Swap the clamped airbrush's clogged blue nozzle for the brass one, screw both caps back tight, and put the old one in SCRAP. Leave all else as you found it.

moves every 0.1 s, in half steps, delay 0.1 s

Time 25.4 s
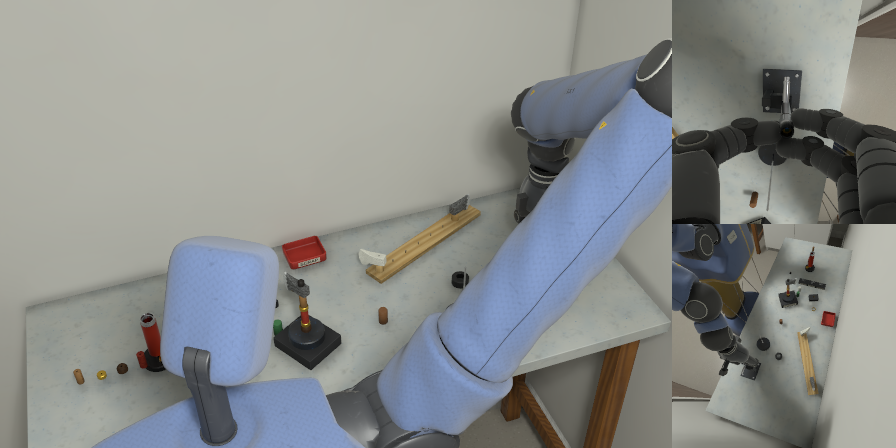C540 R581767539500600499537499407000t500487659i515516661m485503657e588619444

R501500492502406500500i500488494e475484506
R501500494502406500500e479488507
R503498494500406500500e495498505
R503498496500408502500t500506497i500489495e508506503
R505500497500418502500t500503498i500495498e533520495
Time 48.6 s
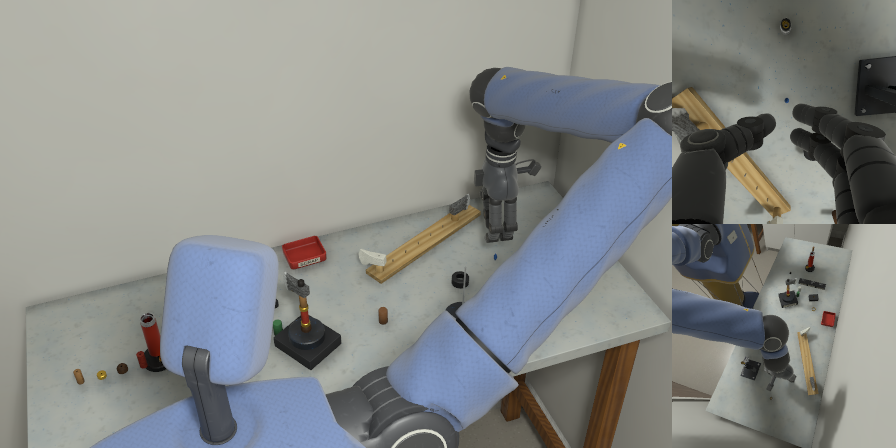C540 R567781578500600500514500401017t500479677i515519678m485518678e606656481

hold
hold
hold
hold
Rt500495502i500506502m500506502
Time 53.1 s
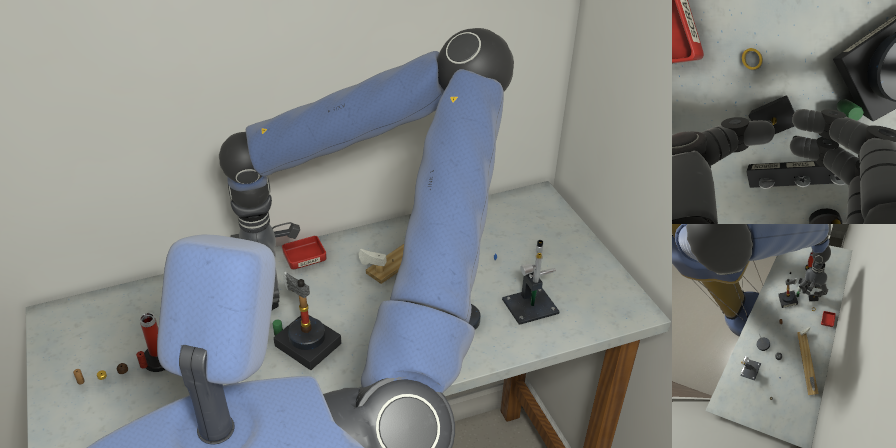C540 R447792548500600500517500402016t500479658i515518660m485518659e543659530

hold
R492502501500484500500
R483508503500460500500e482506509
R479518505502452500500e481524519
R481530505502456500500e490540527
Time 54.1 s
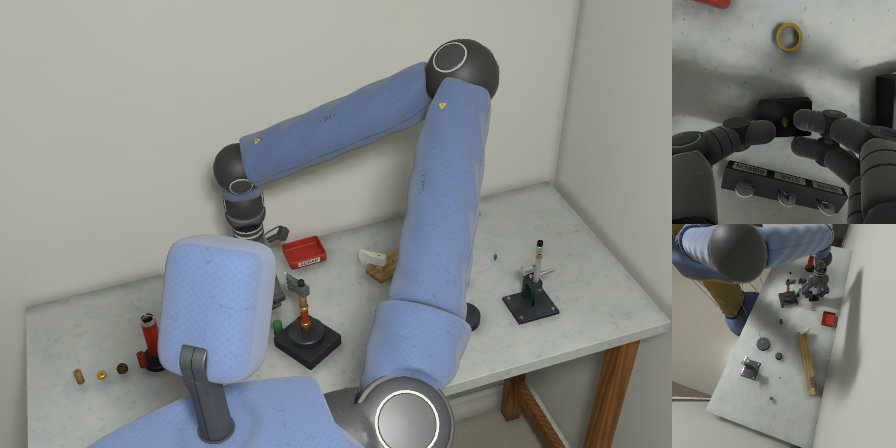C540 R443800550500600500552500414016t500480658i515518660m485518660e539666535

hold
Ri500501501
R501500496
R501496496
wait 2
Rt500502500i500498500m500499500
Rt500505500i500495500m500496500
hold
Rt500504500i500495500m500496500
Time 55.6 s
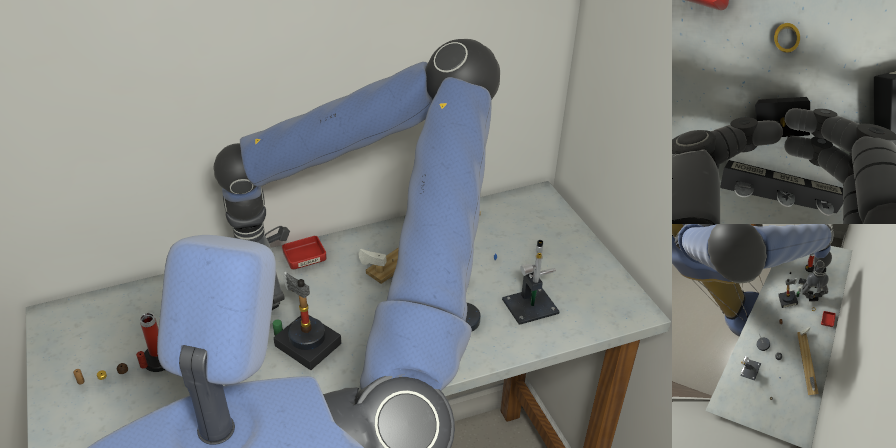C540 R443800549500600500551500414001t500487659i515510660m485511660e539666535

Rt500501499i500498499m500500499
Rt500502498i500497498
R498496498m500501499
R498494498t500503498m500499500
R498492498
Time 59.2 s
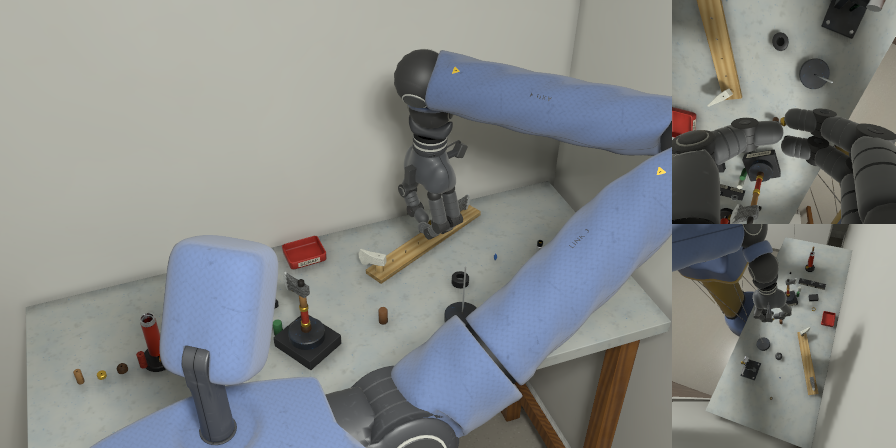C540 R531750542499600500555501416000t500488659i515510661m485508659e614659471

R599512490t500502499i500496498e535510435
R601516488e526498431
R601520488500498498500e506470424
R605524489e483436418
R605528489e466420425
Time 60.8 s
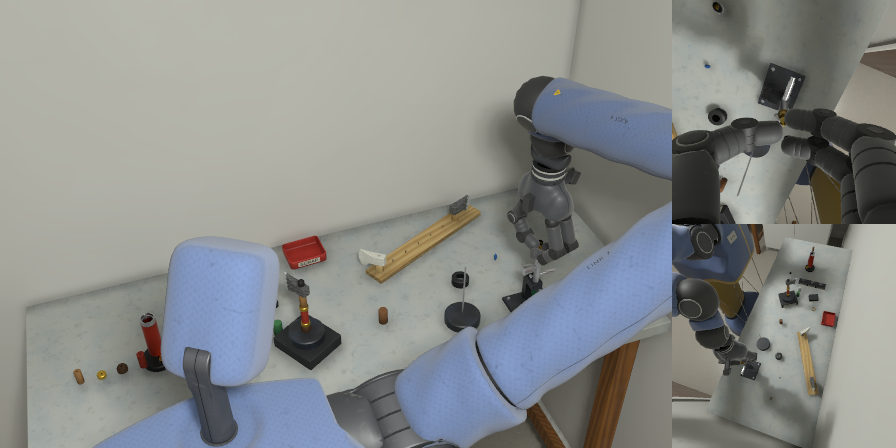C540 R581764538500600500556500417000t500487659i515510660m485508659e619649439

R498500498
R499500496
R499500496
R498500498
R498500498
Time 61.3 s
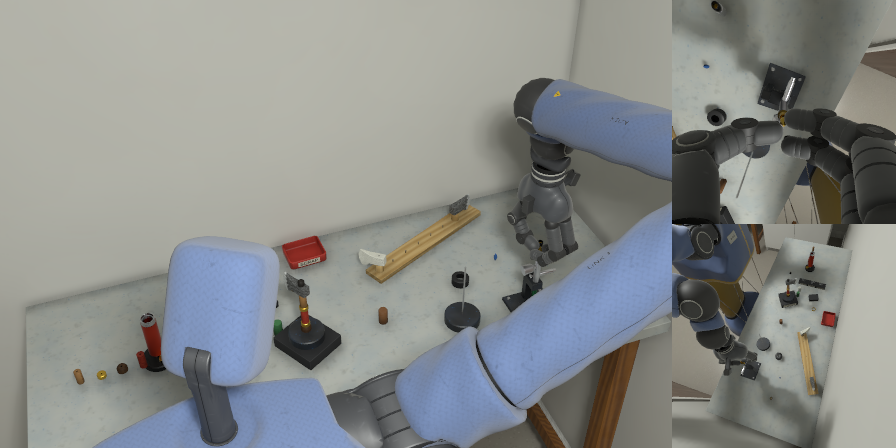C540 R581765538500600500556500417000t500487659i515510660m485508659e619650439

hold
R498498498
hold
hold
R498498498
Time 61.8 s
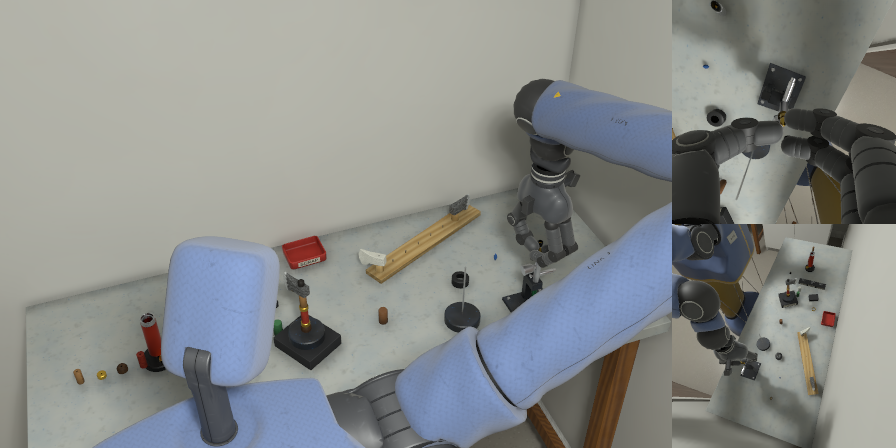C540 R581766538500600500556500417000t500487659i515510660m485508659e620650440

R498500498
R498502498
hold
hold
hold
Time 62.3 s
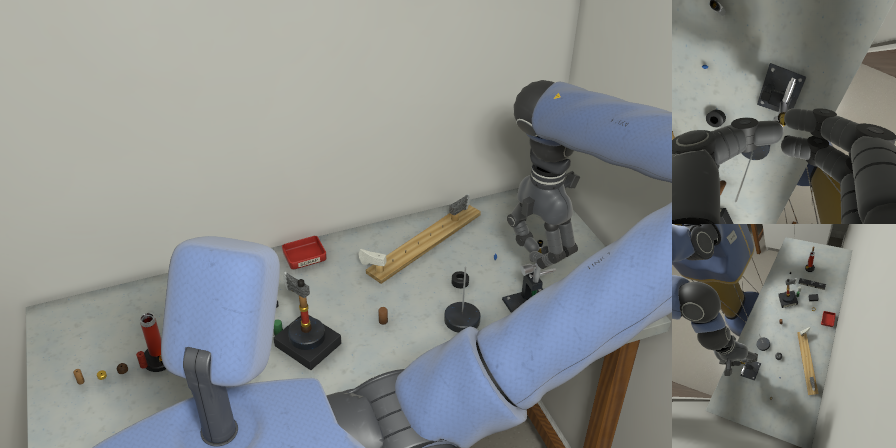C540 R581767538500600500556500417000t500487659i515510660m485508659e620650440

Rt500501500i500498499
R498498498t500500499i500499500
Rt500498500i500502500m500502500
Rt500497500i500503500m500503500
Rt500495500i500505500m500505500
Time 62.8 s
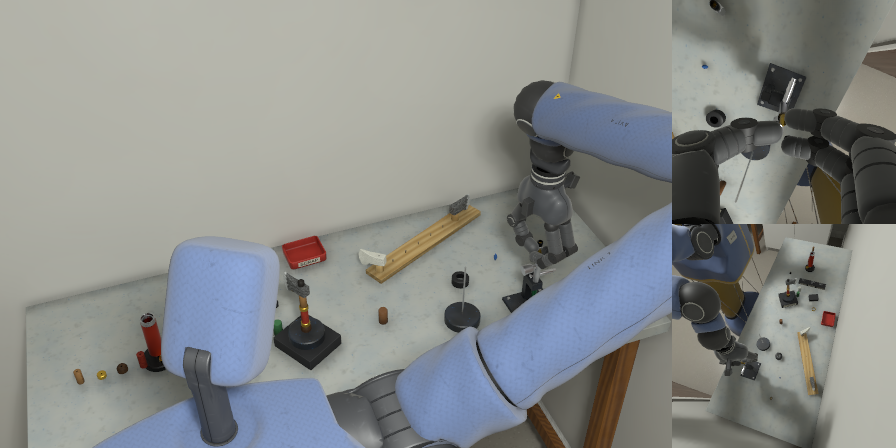C540 R581767538500600500556500417001t500486659i515510661m485509659e620650440

Rt500494500i500508500m500508501
Rm500507501
Rm500505501
hold
hold
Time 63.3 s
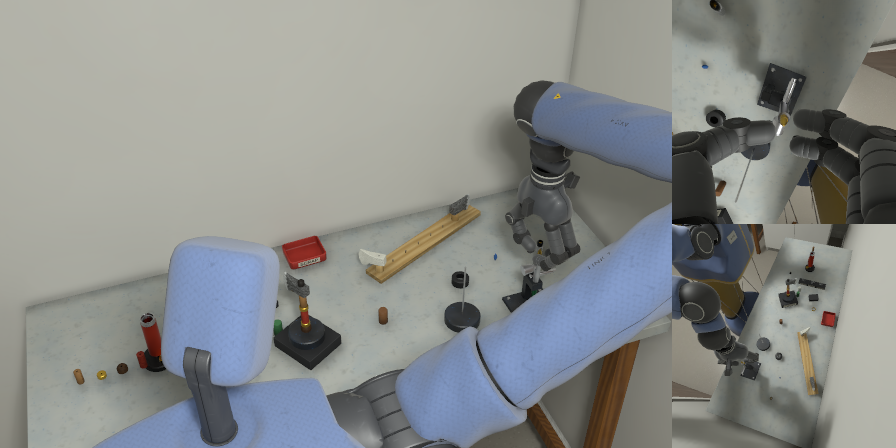C540 R581767538500600500556500417016t500480659i515519661m485518660e620650440

R499494496t500497500i500503500m500504500
R499490496
R498484498
R498482498
R498482498
R498484498
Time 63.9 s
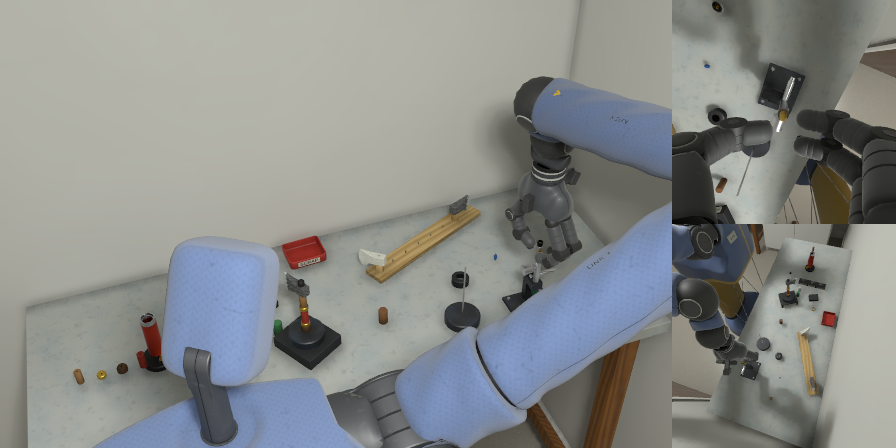C540 R581764538500600500556500417022t500477659i515521661m485521660e619649439

R498488498
hold
hold
hold
R501486504500494500500t500499500i500501499m500501500
R504480515500490500500
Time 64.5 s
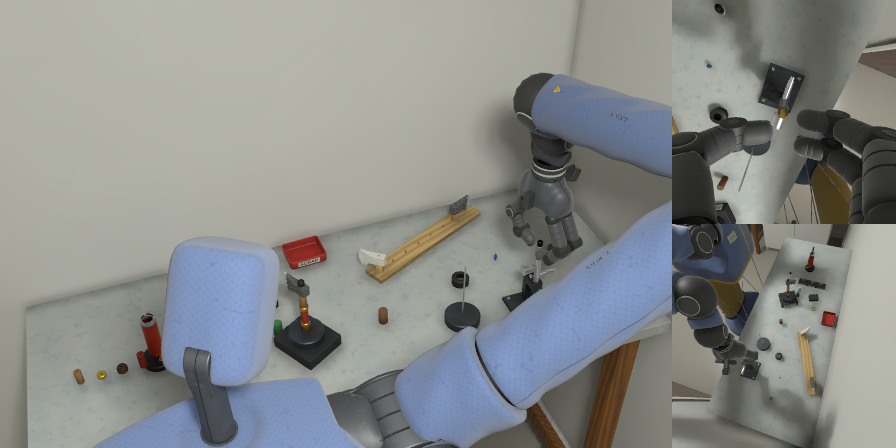C540 R581763538500600500556500417022t500477659i515522661m485521660e619648439

R508488536502482500500
R515504555502474500500t500499500
R522522577500472500500
R524538589500470500500
R525552593502470500500e493534590
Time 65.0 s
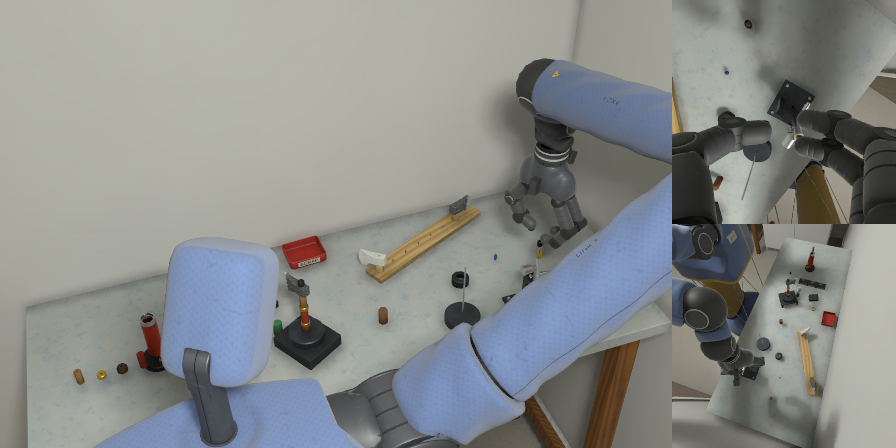C540 R585764554500600499573500432024t500476658i515522660m485522660e614648454

R525558591502472498500e518574590
R525568581502474498500e521584582
R523576571504472501500
R516572553504472501500
R508564536504472499500
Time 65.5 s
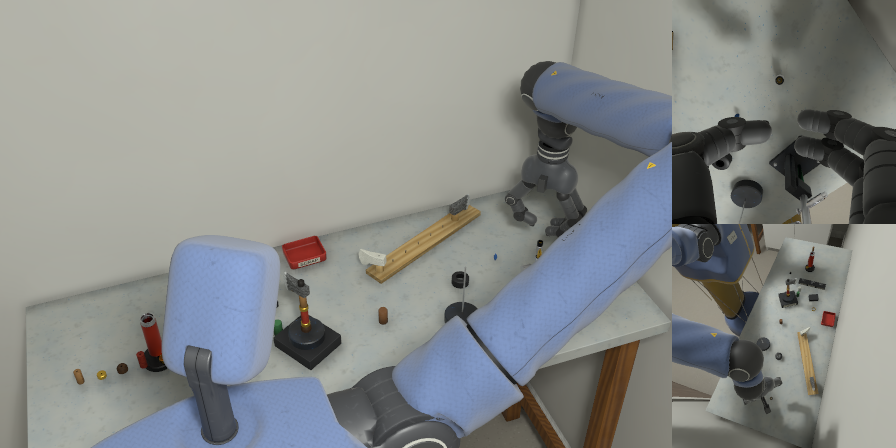C540 R592781575499600499587500452024t500476658i515522660m485522660e614660473

R505550519504476499500
R503534507502484498500
R500518500502492500500
R498504498
hold
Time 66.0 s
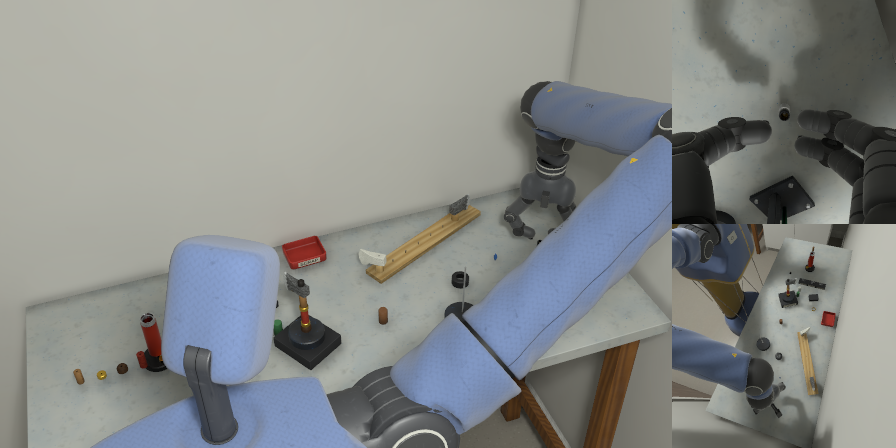C540 R594794581500600499595500468024t500476658i515522660m485522660e613665480

hold
R496502497
R496510497
R498518498500500498500
R500522498t500501500
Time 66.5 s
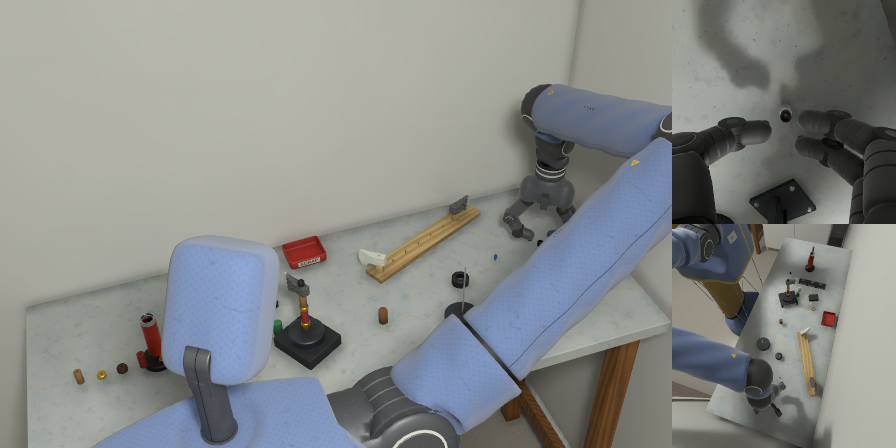C540 R593796581499600500595501468024t500476658i515522660m485522660e613666480

R498522498i500499500m500499500
R498522498i500500501
R498516498t500502499i500499499m500498499
R498510498t500502500i500498500m500498500
R498506498t500501500i500499500
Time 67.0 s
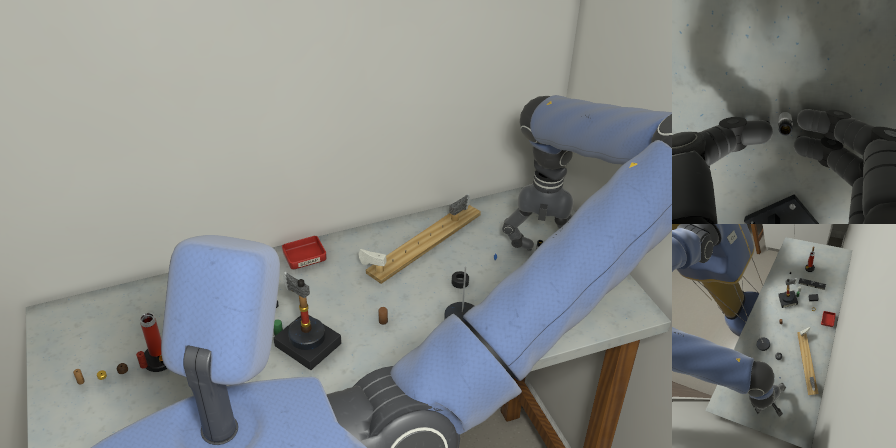C540 R593802581500600500595500468022t500477658i515522660m485521660e614669482

Rt500502501i500498501m500497501
R498500498t500504500i500495500m500495500
Rt500504500i500495500m500495500
Rt500504500i500495500m500494500
Rt500503500i500495500m500495500
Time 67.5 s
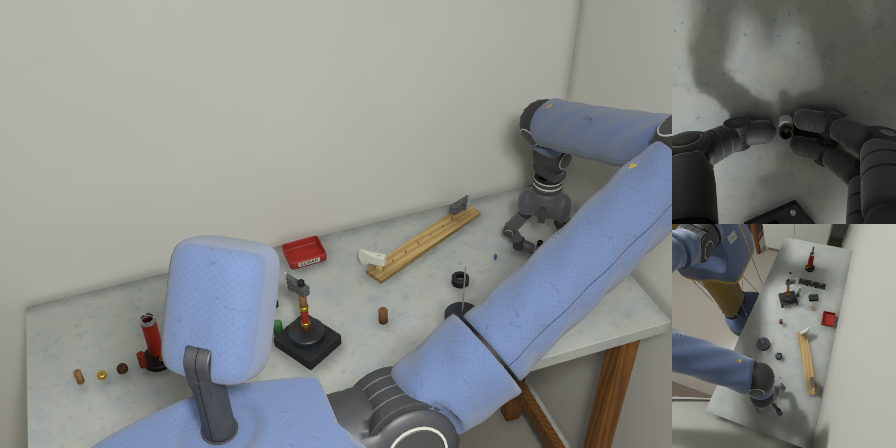C540 R593804581500600500595500468013t500481658i515517660m485516660e614669483

Rt500503500i500495500m500495500
Rt500501500i500499500m500495500
Rt500498500i500501500m500495500
Rt500501499i500498499m500499499
Rt500503498i500496498m500500498
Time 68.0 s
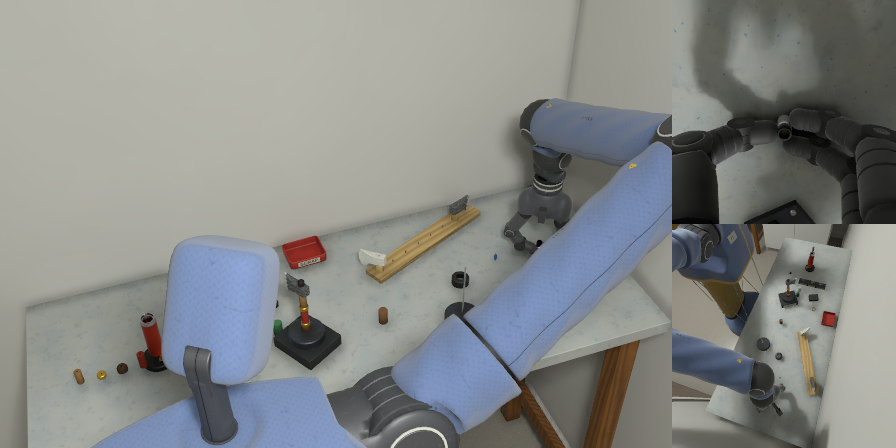C540 R593804581500600500595500468006t500483659i515515661m485509660e614669483

Rt500505498i500495498m500500498
R499492496i500495498m500498499
R499488496
R498484498
R498480498t500504498
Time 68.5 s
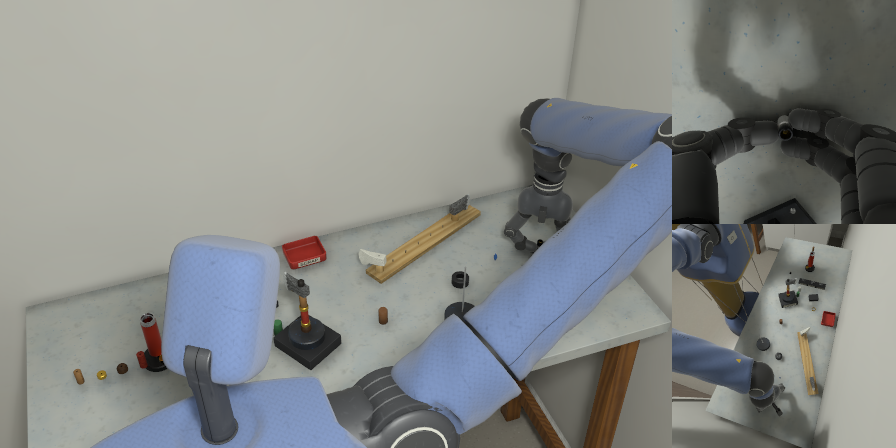C540 R593803581500600500595500468003t500485658i515514660m485507658e614669482

R500476498i500494498
R500476498
R498484498
hold
hold
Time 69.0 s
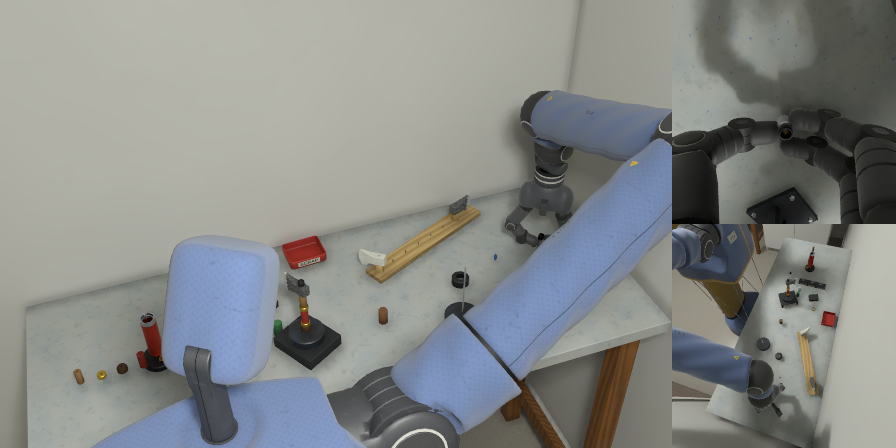C540 R593799581500600500595500468003t500485658i515514661m485507658e613667481

hold
R498484498500498500500
R499470494500494500500e503498496
R496454487500484500500e500486486
R495442479500474500500e493470479
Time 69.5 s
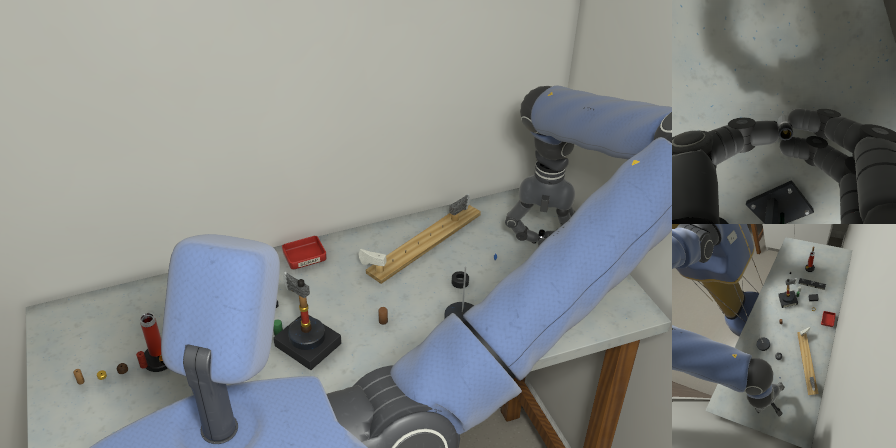C540 R593795580500600500596500472003t500485658i515514661m485507658e613666480

R492426464500468500500
R486416447500466500500
R483416428500464500500
R481418418498464500500
R478424409498464500500
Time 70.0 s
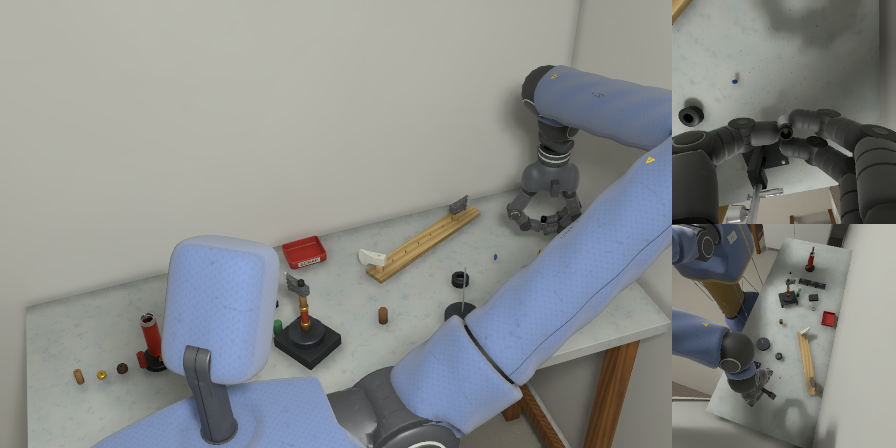C540 R590775567500600501600500503003t500485658i515514661m485507658e613653466

R475432405498464500500
R477446409498464500500
R479458418498464500500
R483474432498468502500
R486490447496474501500
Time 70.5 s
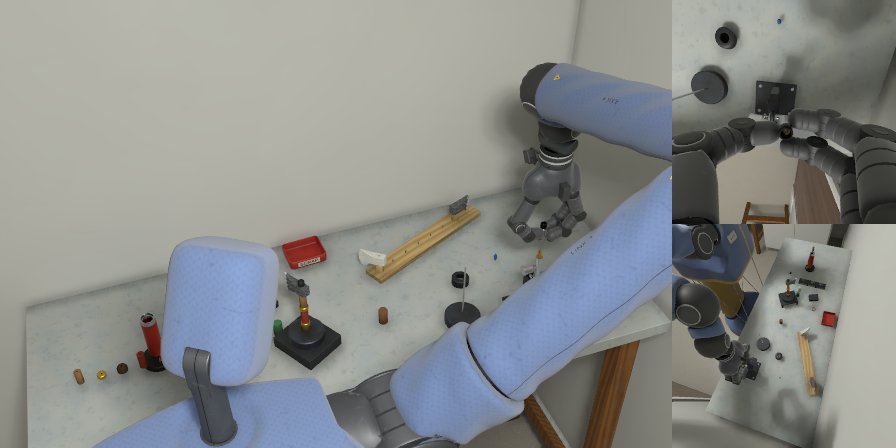C540 R585760544500600501593499537003t500485658i515514661m485507658e612641442

R491504466496482499500
R495510483498492500500
R497506493
R499500496
hold
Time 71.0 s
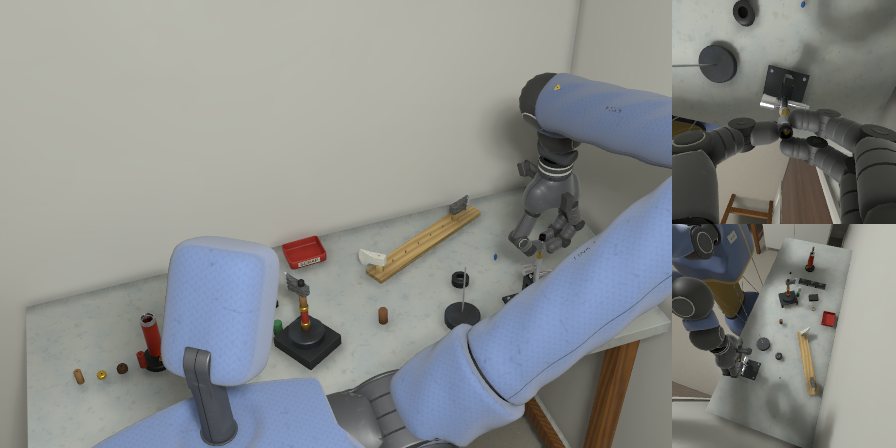C540 R583762538500600500589500546003t500485658i515514661m485507658e612640436

hold
R498500500
R498504500t500505498i500493496m500499500
R498508500i500492496
R498510498m500498499
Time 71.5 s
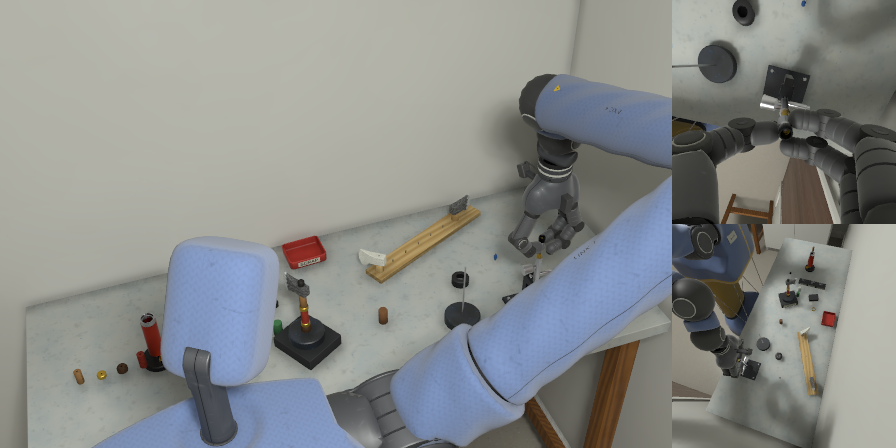C540 R583763538500600500589500546003t500485659i515514661m485506658e613640437

R498510498t500506497
R498508498
R498506498
R498506498
R498504498
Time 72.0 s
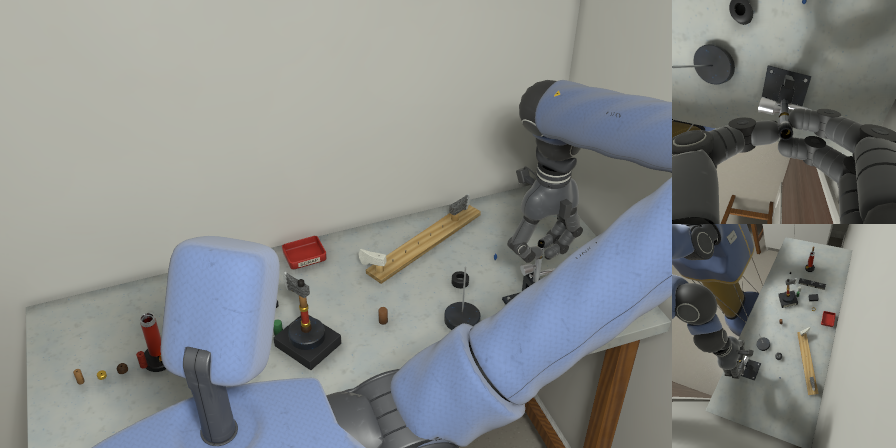C540 R583766538500600500589500546002t500485659i515514661m485505658e614642438

R499502496
R499500496
R497500495502502500500
R497498495502518500500
R495498493500540500500
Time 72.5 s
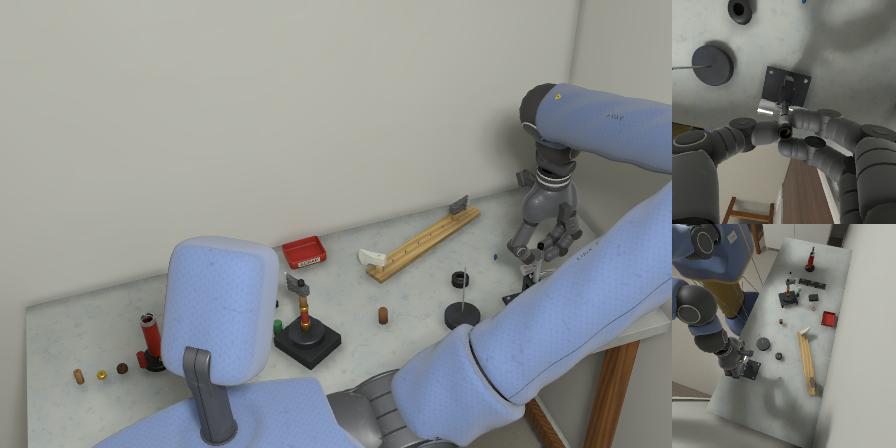C540 R583767538500600501590500544002t500486659i515514661m485505658e614642438

R495498495498566500500
R493498495498584500500
R492498497500592500500t500505498i500490495
R492498497500594500500
R492498499500596500500
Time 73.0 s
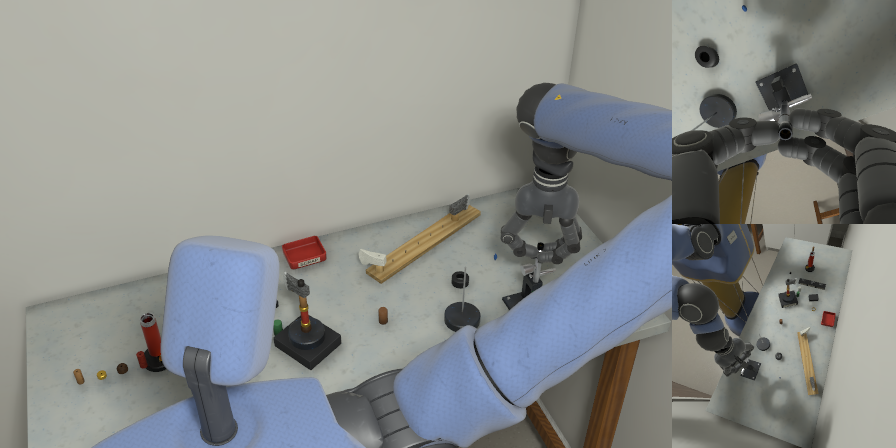C540 R582767538500600500597500475002t500486659i515514661m485505658e618647439

R492498499500596500500
R492498501500594500500
R494498501500594502500
R496498501500594502500
R496498501500594500500
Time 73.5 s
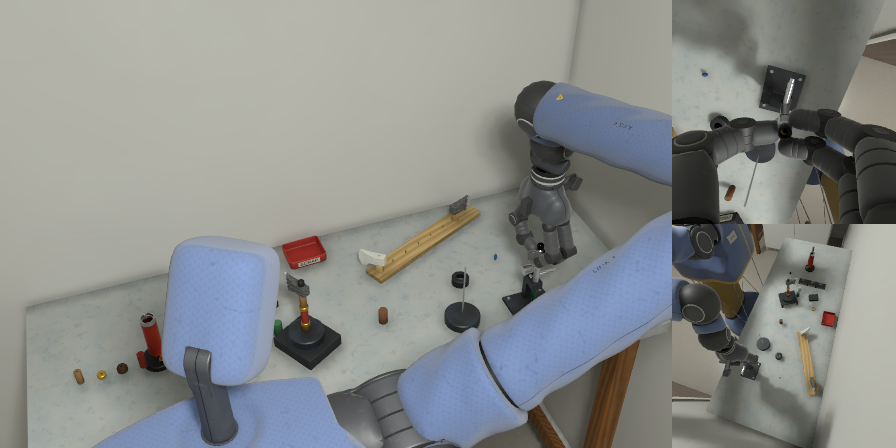C540 R581767539500600500532500405002t500485659i515514661m485505658e623655441

R497498504500594500500
R497498504500594500500
R500498502500592500500e501504508
R500498502500588500500e487480504
R502498502500588500500
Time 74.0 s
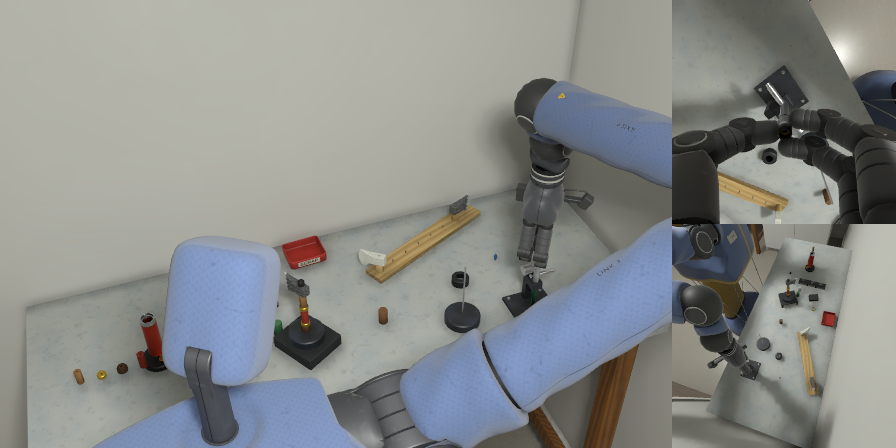C540 R581767540500600499448500415002t500485659i515514661m485505658e623656443

R502498502502592500500
R504498501502596500500
R504498501500592500500e508514503
R504498501500588500500e488480500
R504498499500590500500
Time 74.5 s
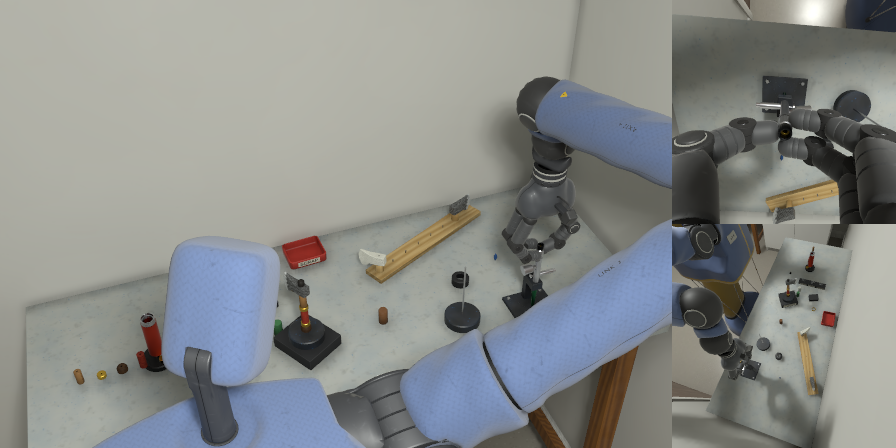C540 R582768541500600499403500477002t500485659i515514661m485505658e625659443

R505498497500594500500e509512497
R507498497500594500500
R505498495500592500500e509512497
R503498494500590500500e493486493
R503496492500588498500
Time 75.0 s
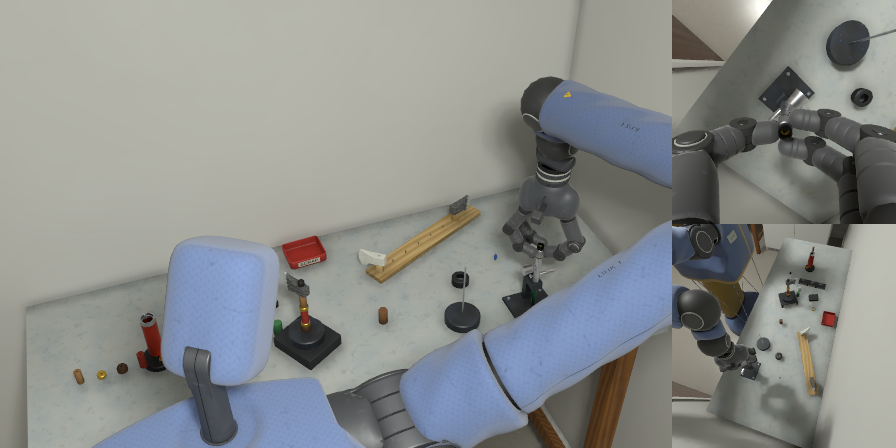C540 R583768541499600499426500567002t500486659i515514661m485505658e624657442

R503496492500590498500e509512495
R503498492500592500500e515522496
R501498492500590500500e507510497
R499498492500588500500e491482494
R499498492500580500500e475458494
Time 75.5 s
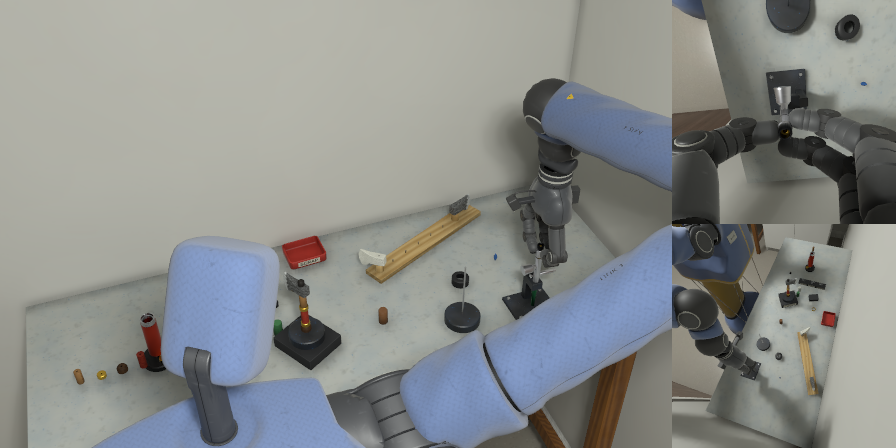C540 R584768540499600500494500600002t500486659i515514661m485505658e626659441

R499498492500570500500e476464496
R499496494500548498500e492488499
R499496494500522500500
hold
hold
